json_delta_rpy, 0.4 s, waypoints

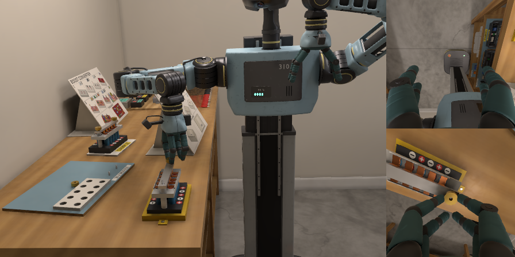R 393 -313 975, 0 0 -100, -91 -42 0, 19, tips 18 -17 131, 19 18 131, -19 10 128, -19 -10 129. L 308 102 1187, 0 0 -100, 0 -100 0, 112, tips 19 66 131, 19 -66 131, -19 -66 131, -19 66 131. Base. Camera 1532 -133 1390, -96 -10 -28, -9 99 -5

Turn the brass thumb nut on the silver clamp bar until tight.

{"right": {"position": {"x": 19.9, "y": -2.7, "z": 0.0}, "rotation": {"roll": -0.1, "pitch": 0.0, "yaw": -66.6}, "grip": 0.04, "thumb": {"thumb_x": 0.2, "thumb_y": 4.7, "thumb_z": -1.2}, "index": {"index_x": 0.0, "index_y": -9.5, "index_z": -3.0}, "middle": {"middle_x": 0.0, "middle_y": 0.2, "middle_z": 0.2}, "ring": {"ring_x": 0.0, "ring_y": -0.2, "ring_z": 0.2}}, "left": {"position": {"x": 0.2, "y": -0.3, "z": 0.0}, "rotation": {"roll": 0.0, "pitch": -0.1, "yaw": 0.0}}, "base": {"forward": 0.5, "left": 0.1, "turn_left": 0.0}}
